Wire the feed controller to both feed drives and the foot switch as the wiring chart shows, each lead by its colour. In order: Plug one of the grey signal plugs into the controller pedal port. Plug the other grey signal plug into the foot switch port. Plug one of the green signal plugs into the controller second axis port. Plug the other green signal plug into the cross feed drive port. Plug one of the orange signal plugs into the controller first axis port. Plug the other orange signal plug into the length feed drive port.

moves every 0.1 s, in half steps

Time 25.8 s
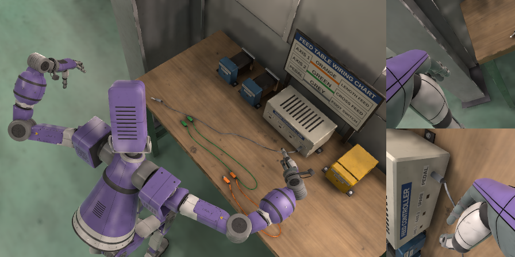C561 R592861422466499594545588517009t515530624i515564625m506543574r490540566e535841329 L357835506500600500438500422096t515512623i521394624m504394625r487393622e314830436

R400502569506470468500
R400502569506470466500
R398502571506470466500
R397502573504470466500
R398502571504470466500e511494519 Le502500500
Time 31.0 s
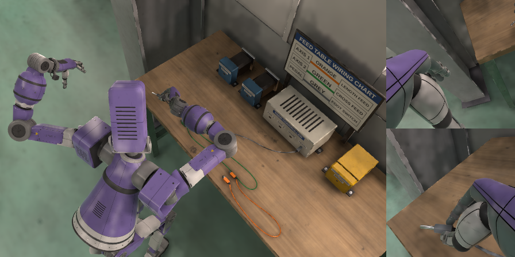C561 R457873507431566531546506588003t515534623i516560625m507543566r490541559e528835416 L357835506500600500438500422096t515512623i521394624m504394625r487393622e314830436

R600464459496526530500t501505499i500496499m500501498
R615490450496528532500r500501499
R619498448496528532500t501506499i501494499r500501499e553520388
R619502448496528532500t501507498i501493498m500501498r500501498e539514393
R617500450496526532500t501505498i501494498
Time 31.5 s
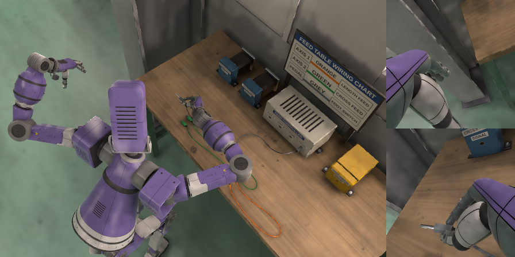C561 R487869495425546548563525574003t516535624i516560625m507545564r490542557e542838390 L357834506500600500438500422096t515512623i521394624m504394625r487393622e314830436

R615502450494526530500t500503499i500496499m500500499
R619500448494528530500i500497499m500499501r500500501
R615500446496528530500e506502407
R615500444496528532500t500505499i500496499e500500410
R608500441496528532500e496502410
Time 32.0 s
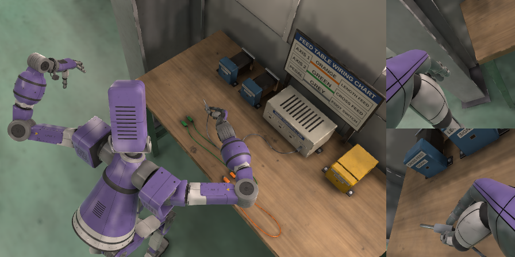C561 R517868481429527565569547556003t516534624i516560625m507544565r490542558e545840364 L357834506500600500438500422096t515512623i521394624m504394625r487393622e314830436

R608502435496530534500e490504414
R605502427494532536500
R601496423494532536500i501494498
R597500417494532536500
R591498416494532536500
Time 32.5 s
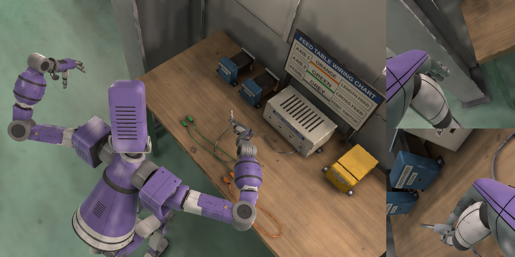C561 R542868464443511581564568536003t516534624i516560625m507544565r490543558e541842342 L357835506500600500438500422096t515512623i521394624m504394625r487393622e314830436

R584500410494532536500
R582498404495534538500t501505499i501495499
R574498403495534538500
R570496401495534538500
R567498397495534538500
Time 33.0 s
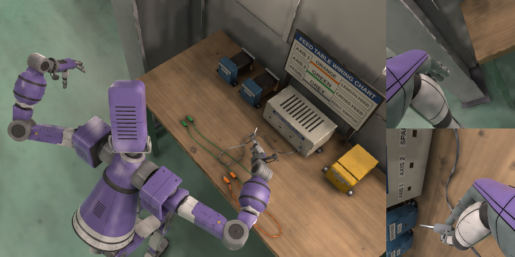C561 R566867437472499596541590513003t516534624i516560625m507544565r490543558e532841324 L357835506500600500438500422096t515512623i521394624m504394625r487393622e314830436

R563496394497534538500t501506498i501494498e460498446
R559496394495534538500e463502452
R559496394495534538500t500505499e467504460
R554496404496530534500t500507498i500493498
R547496417496526530500t501508498i501492498m500501499r500500499
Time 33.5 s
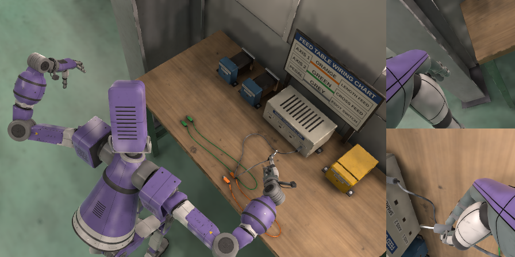C561 R582866410502498600511599502002t516534624i516560625m507544565r490543558e522841312 L357834506500600500438500422096t515512623i521394624m504394625r487393622e314830436

R538496433496522524500t501510497i501490497
R527498452497516518500t501511497i502489496
R516500473t501509498i501490497m500500499r500501499
Rt501505499i501495499
R500498502500500500500m500500501
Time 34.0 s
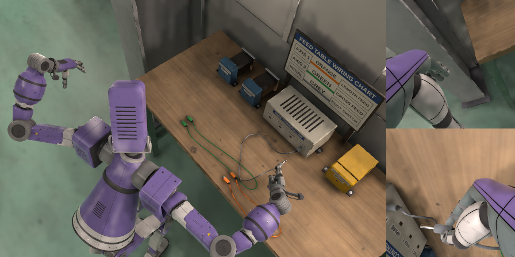C561 R587866401511500599500600500003t516535624i516560625m507545563r490543556e520840310 L357835506500600500438500422096t515512623i521394624m504394625r487393622e314830436

Ri501495498r500499501
hold
hold
hold
hold
B500497500
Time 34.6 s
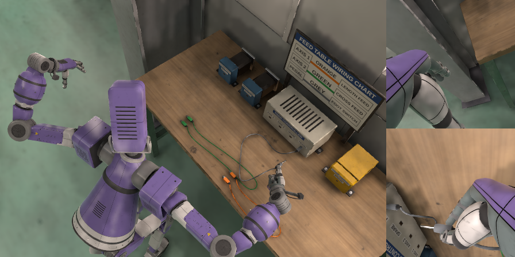C561 R587865402511500599500600500003t516535624i516560625m507545564r490542557e520840310 L357835506500600500438500422096t515512623i521394624m504394625r487393622e314830436

B499492500
R502502498 B499486500
B498481500
B498476500
B497471500
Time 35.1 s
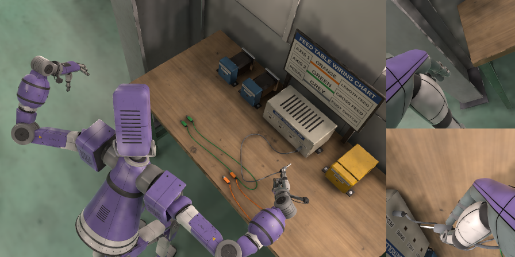C561 R592865396511500599500600500003t516535624i516560625m507545564r490542557e525840305 L362835501500600500438500422096t515512623i521394624m504394625r487393622e320830430

B497468500
B496465500
B496463500
B497463500
B497462500
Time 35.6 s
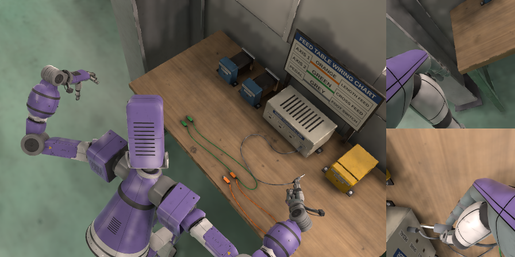C561 R606865383511500599500600500003t516535624i516560625m507545564r490542557e539840292 L375835488500600500438500422096t515512623i521394624m504394625r487393622e333830417

B497464500
B496465500
B497468500
B497471499
B498476499
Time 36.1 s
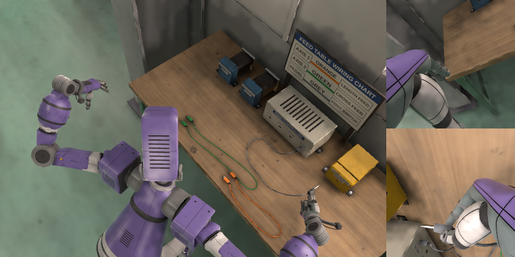C561 R619866371512500599500600500003t516535624i516560625m507545564r490542557e551840280 L388834476500600500438500422096t515512623i521394624m504394625r487393622e346830405

B498481500
B499487501
B499492500
hold
hold
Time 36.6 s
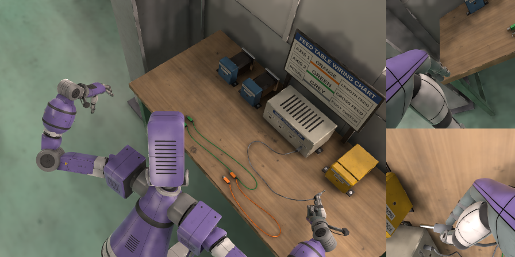C561 R623866366512500599500600500003t516535624i516560625m507545564r490542557e556840275 L393834471500600500438500422096t515512623i521394624m504394625r487393622e350830401

hold
hold
hold
R512506507
R523514519
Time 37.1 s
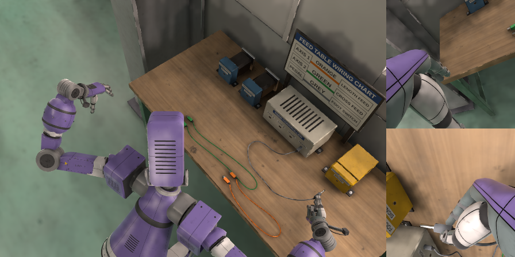C561 R623866367512500599500600500003t516535624i516560625m507545564r490542557e556840276 L393834472500600500438500422096t515512623i521394624m504394625r487393622e350830401

R536524530
R544530533
R546532535
R544530533m500499501r500500501
R538528530t501507498i501493498
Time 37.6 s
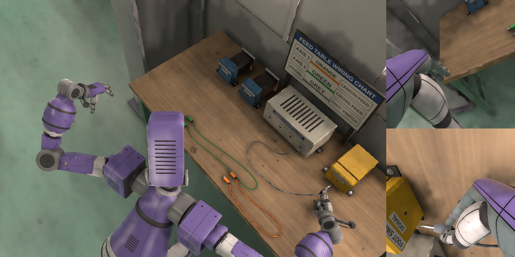C561 R634872375511500599500600500003t516535624i516560625m507545564r490542557e566841287 L393835472500600500438500422096t515512623i521394624m504394625r487393622e350830401

R532524524t501508497i501492497m500500499r500500499
R523518517t501507498i501493498
R517512511t500505499i500495499r500500499
R508506505m500500501r500500501
R504502504
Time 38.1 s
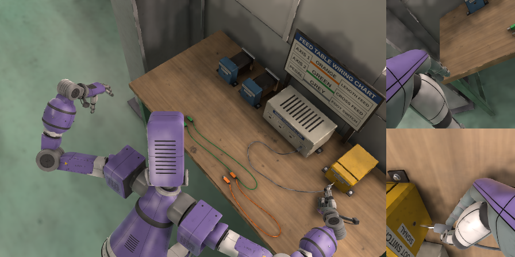C561 R640877380511500599500600500003t516535624i516560625m507545564r490542557e570842293 L393835472500600500438500422096t515512623i521394624m504394625r487393622e350830401

Ri501494498
Rt501506498i501493498
hold
hold
R504500500500498500500
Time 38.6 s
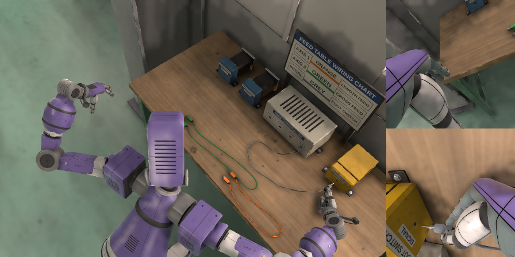C561 R641877380512500599500600500002t516535624i516560625m507545565r490542558e570842294 L393835472500600500438500422096t515512623i521394624m504394625r487393622e350830401

R508502497500494500500
R510502499502490498500
R510500503
R508498505
R506498506
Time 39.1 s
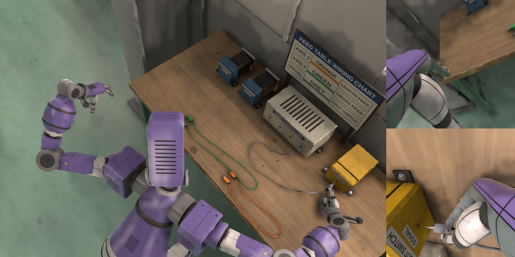C561 R643877380507499600501600501002t516535624i516560625m507545565r490542558e572843297 L393835472500600500438500422096t515512623i521394624m504394625r487393622e350830401

R504500504
R504500504
R506500504
R506500504
R506500504
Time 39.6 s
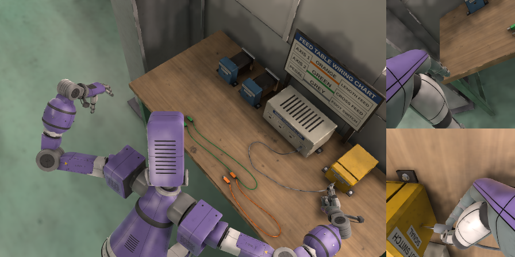C561 R644877381507499600501600501002t516535624i516560625m507545565r490542558e573843299 L393835472500600500438500422096t515512623i521394624m504394625r487393622e350830401

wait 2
R500500500
hold
Rt500509497i501490497
R504500504t501510497i502489496m500500499r500500499
R506500506
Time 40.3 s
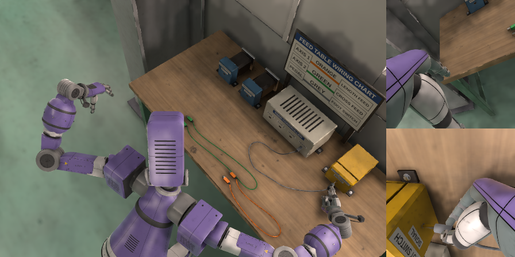C561 R645877382507499600501600501002t516535624i516559625m507545565r490542558e574843300 L393835471500600500438500422096t515512623i521394624m504394625r487393622e350830401

R507500508i502489496m500500498r500501499
R506498506r500501499
R509498507t501511497
R509498507t501513496i502487496
R509500509t502515495i502485495
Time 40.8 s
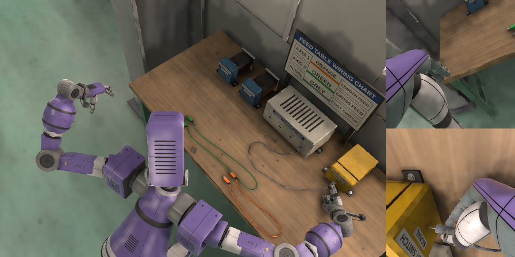C561 R646877383507499600501600501001t515536624i516558625m507545563r490543556e575844302 L393834471500600500438500422096t515512623i521394624m504394625r487393622e350830401

R507500510t503517494i503483494
Rt502513495i502488495
R501498508t501510496i502490496m500500501
Rt501511496i502489495r500499501
Rt501512495i502487494m500500502
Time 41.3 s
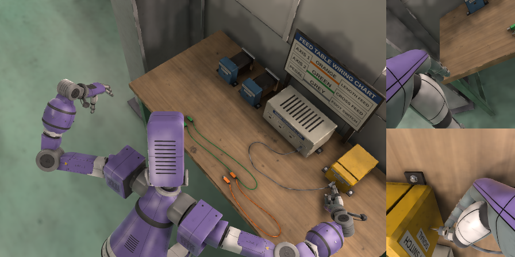C561 R648877383507500600501600500000t516541623i517554624m507545563r490543556e575844303 L393834471500600500438500422096t515512623i521394624m504394625r487393622e350830401

Rt501511496i502488495
R500500502t501503498i501496498m500499503r500499504
R500500500t499492501i499507501m499499507r500498506
R500502500t499486502i498512502m499499505r500498507
Rt499485502i498514502r500499506
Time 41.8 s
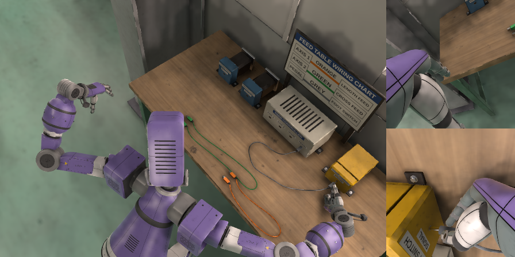C561 R648877383507499600501600501006t515532624i515562625m506543570r490540563e575844304 L393835472500600500438500422096t515512623i521394624m504394625r487393622e350830401

Rm500500502
Rt500496500i500503500m500500502
R498500500500502500500t500500501i500499500m500500502
R496500498500504500500t500501500m500500502
R492500499498504500500m500500502
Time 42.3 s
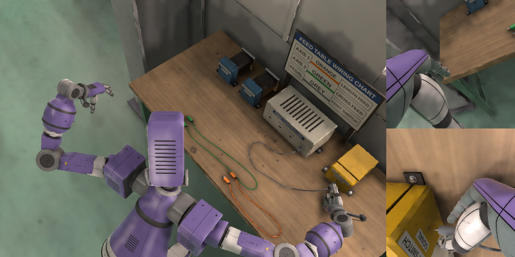C561 R647878383508499600501600501014t515526625i515567626m506543572r490540566e575844302 L393835472500600500438500422096t515512623i521394624m504394625r487393622e350830401

R490500499498506502500
R490498501
R490498501500504500500
R494500500500504500500
hold
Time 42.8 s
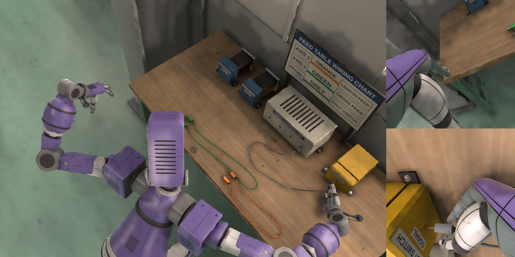C561 R645877383513500599500600500013t515527624i515567626m506543573r490540566e573843299 L393835471500600500438500422096t515512623i521394624m504394625r487393622e350830401

hold
Rt500501500i500497500
Rt500504500i500494500
Ri500494500
Rt500504500i501494500
Rt500504500i501494500
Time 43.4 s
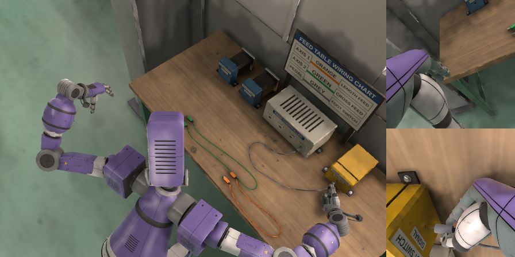C561 R645877383513500599500600500006t515531624i516560626m506543574r490540566e573843299 L393835472500600500438500422096t515512623i521394624m504394625r487393622e350830401

Ri501493499m500500501
Rt500504500i500498499
Rt500504499i501494498
Rt501511497i502488496m500500497r500500497
Rt502516494i503481493
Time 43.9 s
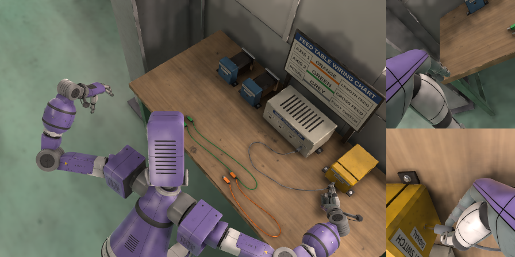C561 R645878383512500599500600500002t515533624i516557626m506543573r490540565e573843299 L393835472500600500438500422096t515512623i521394624m504394625r487393622e350830401

Rt502516494m500500497r500500497
Rt502517494i503482493m500500497r500500497
Rm500500497r500500497
Rm500500497
Rm500500497r500501497
hold
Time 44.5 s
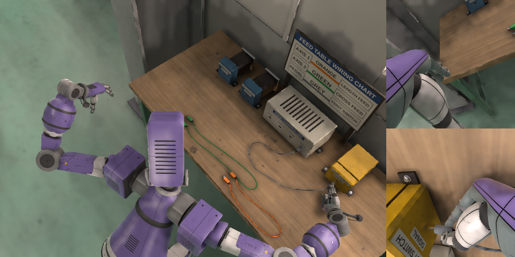C561 R645878383512500599500600500002t515533624i516557625m506544568r490541559e573843299 L393835472500600500438500422096t515512623i521394624m504394625r487393622e350830401

R500500498m500500497r500501497
hold
Rm500500497r500501498
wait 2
Rt501518494m500501498r500501499
hold
R502500502
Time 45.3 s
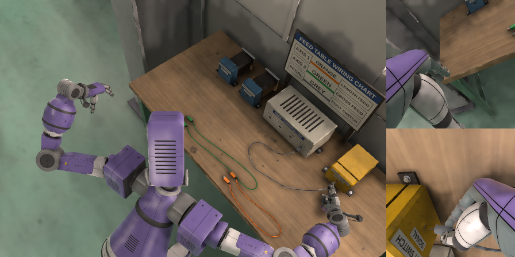C561 R645878382512500599500600500002t515533624i516557625m507545563r490543556e573843299 L393835472500600500438500422096t515512623i521394624m504394625r487393622e350830401

R506500504
R509500507500498500500
R509498507
R509498507
R509498509t504518494i504481493
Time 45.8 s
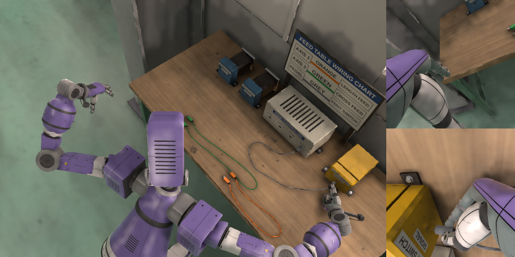C561 R646878383512500599500600500002t514533624i516557626m507545563r490543556e574843301 L393834471500600500438500422096t515512623i521394624m504394625r487393622e350830401

R507498508
hold
hold
Rt501516495i496485493
hold
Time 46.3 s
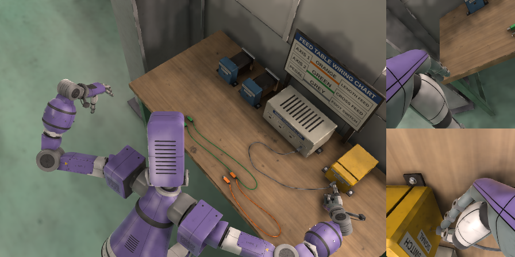C561 R648878383512500599500600500000t517538623i523551625m507545562r490543556e575843302 L393834471500600500438500422096t515512623i521394624m504394625r487393622e350830401

Rt500509497i498489495
hold
Rt501510496i503487494m500500501r500500501
R497498508t500508497i501490496m500500502r500499502
R500500502500500500500t499501499i500499498m500499506r500499505
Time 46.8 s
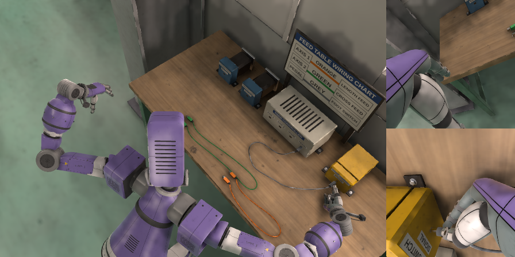C561 R648878383512500599500600500000t516540623i518551625m507545564r490543557e575843302 L393834471500600500438500422096t515512623i521394624m504394625r487393622e350830401

R502500498t498494501i497508500m500499509r500498508
R498500498t499492502i498511501m500501507r500498508
R492500499t499491502m500500506r500499505
R486498499m500500502r500499503
R478498497t500498500r500500501
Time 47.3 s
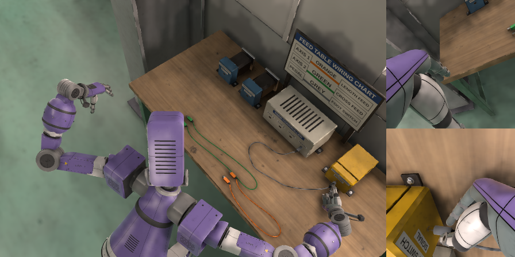C561 R646878383512501599500600499007t515530625i516562625m507544573r490540566e574843300 L393835472500600500438500422096t515512623i521394624m504394625r487393622e350830401

R474496498t500501500m500500501
R480498497t500501500
hold
R498500500
Rt500501500
Rt500506500i500495500
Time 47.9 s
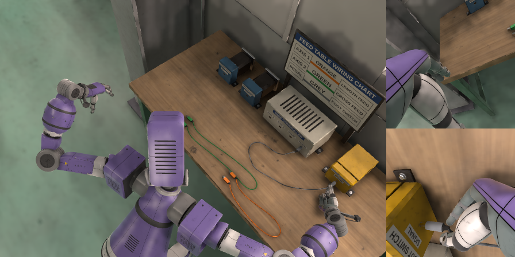C561 R643877382513501599500600499007t515531625i516562625m507544574r490540566e572843296 L393835472500600500438500422096t515512623i521394624m504394625r487393622e350830401

hold
Rt500506500i500495500
Rt500505500i501495500
Rt500505500i500499500
Rt500506499
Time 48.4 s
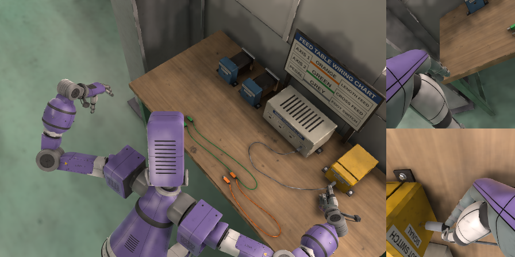C561 R643877382512501599500600499000t515537625i516558626m507544574r490540566e572843296 L393835471500600500438500422096t515512623i521394624m504394625r487393622e350830401

R502500504t500508499
R506500506t500508499
R513498509t501505499i501496499
R515498511t502513495i502485495m500500498r500500498
R519498513t504522491i504476491m500500497r500500497
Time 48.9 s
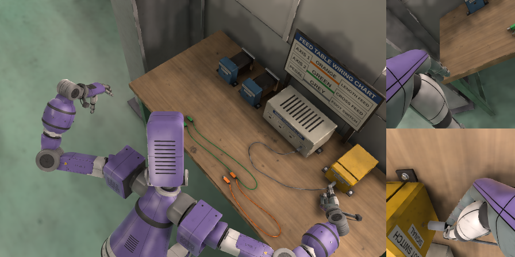C561 R644877383512501599500600499000t513541625i515560626m507544574r490540566e573843298 L393834471500600500438500422096t515512623i521394624m504394625r487393622e350830401

R523498517t505527487i505471487
R525496516i505471487m500500497r500500497
R527494518m500500497r500500497
Rm500500497
R511494507m500500497r500500497
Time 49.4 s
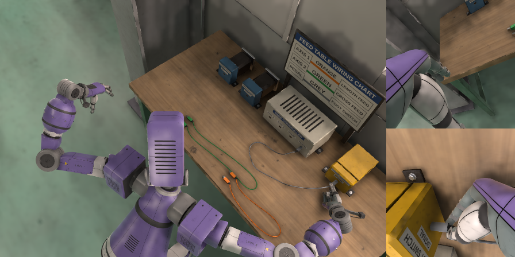C561 R647877385512501599499600499000t508542624i516560626m507544569r490540561e575843303 L393835471500600500438500422096t515512623i521394624m504394625r487393622e350830401

R508496505
Rm500500497r500501497
hold
Rm500500497r500501498
R506496506
Rm500501497r500501499
R509494507
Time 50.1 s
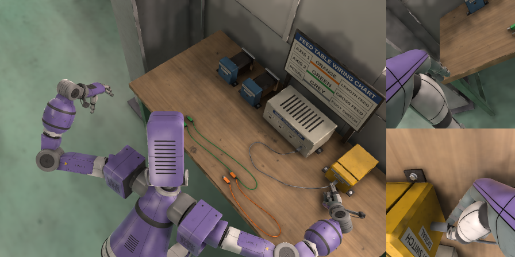C561 R648877385512501599499600499000t508542624i515560627m507545564r490542557e575843303 L393834471500600500438500422096t515512623i521394624m504394625r487393622e350830401

R509494509
hold
hold
R504496504t510524489i506471487r500501499
R500498500500500500500t509515494i504479492m500499503r500500502
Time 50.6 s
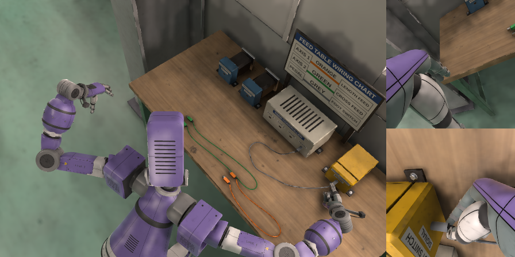C561 R647877385512502599499600499000t508542624i515560627m507545563r490543556e575843303 L393834471500600500438500422096t515512623i521394624m504394625r487393622e350830401

R498500498t507499499i501493497m500497505r500498506
R500498494t507489501i500503499m499499507r500498507
R505494478t506489501i498504499r500499506
R509486455500498496500t506489500i499505499m500500503r500499505
R500462438499488484500t502495500m500500502
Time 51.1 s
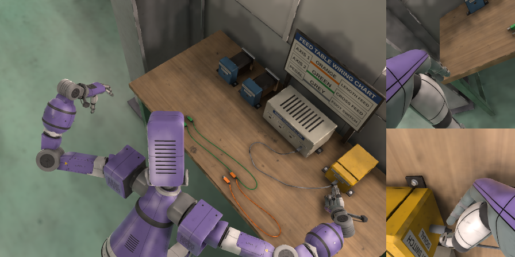C561 R648875379510502599501600498009t516529624i515564625m506544570r490540565e574843301 L393835472500600500438500422096t515512623i521394624m504394625r487393622e350830401

R484438437498478470500t500499500i500501500m500500502
R457428457497468458500m500500502
R433434488495464454500m500500502
R414460532495466456500t499501500i500499500m500500502
R400486563497470460500m500500502
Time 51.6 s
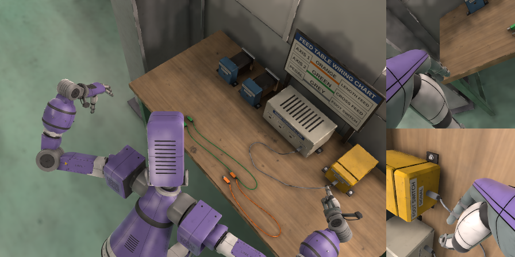C561 R632861376484507599538593500009t515529624i515564625m506543573r490540566e567840288 L393835471500600500438500422096t515512623i521394624m504394625r487393622e350830401

R395502577498472466500
R395504577498472466500e489506487 Le500498500
R395504579498472466500
R395502579498472466500
R393504579498472466500
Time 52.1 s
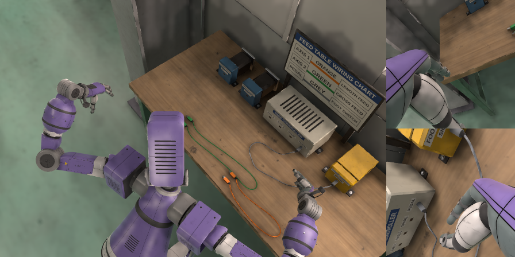C561 R606862394466516593561578509009t515530624i515564625m506543574r490540566e565841285 L393835471500600500438500422096t515512623i521394624m504394625r487393622e350830401

R393502579498474466500
R395502579498474466500
R397502577498474466500
R395500577498472466500
R393502579496472464500e539496572
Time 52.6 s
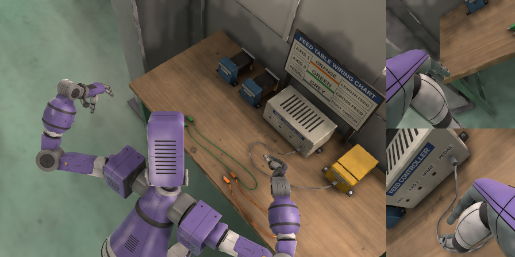C561 R575863417451533581580554527009t515530624i515564625m506543574r490540566e571841294 L393834471500600500438500422096t515512623i521394624m504394625r487393622e350830401

R393502581498474464500e540492586
R395502579498474466500e537490598
R391504579498474466500e533494612
R391504579498476466500e528492620
R393508579498476468500e517496633
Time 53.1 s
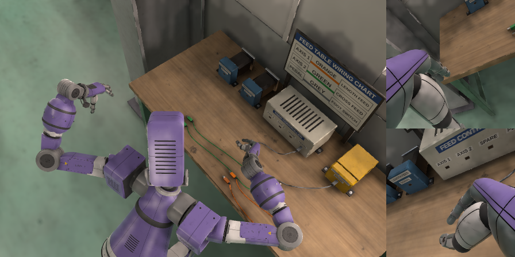C561 R547865437447551568585529545009t515530624i515564625m506543574r490540566e580839321 L393834472500600500438500422096t515512623i521394624m504394625r487393622e350830401

R393510577498476470500e503494640
R393516579498478472500e493494641
R393516579498480474500e479492642
R393520577498482476500e465496641
R397522573498484476500e455496631
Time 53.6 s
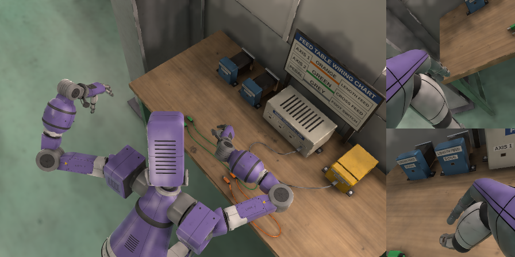C561 R519870457449565556579510560009t515530624i515564625m506543574r490540566e577837357 L393835472500600500438500422096t515512623i521394624m504394625r487393622e350830401

R406522566499486478500e447496616
R423518555499488484500e448498592
R440516540499490488500e462500563
R460512527499494492500
R477504518500496496500
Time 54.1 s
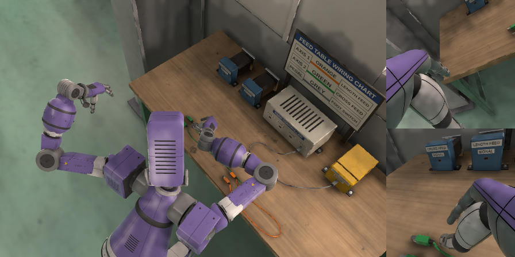C561 R503874468453572551574501567009t515530624i515564625m506543574r490540566e566837380 L393835472500600500438500422096t515512623i521394624m504394625r487393622e350830401

R489502509500498498500
hold
hold
hold
R489504513
